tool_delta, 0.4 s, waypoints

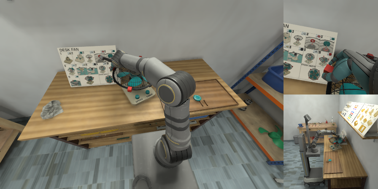R -202 405 542, -56 82 12, 18 -2 98, 19, tips 13 17 104, 12 61 105, 5 36 61. Base. Head -9 53. Camera 606, 0 79 61, 100 0 0

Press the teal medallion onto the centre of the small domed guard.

R512501453500498500514t500488500i500512500m500500501
